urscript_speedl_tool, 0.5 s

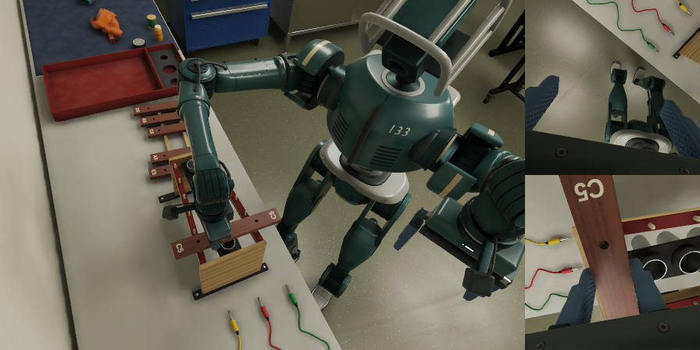R -42 776 386, 0 100 0, -42 0 91, 37. L 321 506 218, 0 100 0, -76 0 65, 110. Base. Camera 1029, 8 80 59, 100 -10 0

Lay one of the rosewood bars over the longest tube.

speedl(in_tool([0.002, 0.003, -0.001, 0.00, 0.00, 0.00]), a=5) # right
rq_move(191) # right
speedl(in_tool([0.000, 0.000, 0.000, 0.00, 0.00, 0.00]), a=5) # left
rq_move(0) # left
set_base([0.000, 0.000, 0.000])
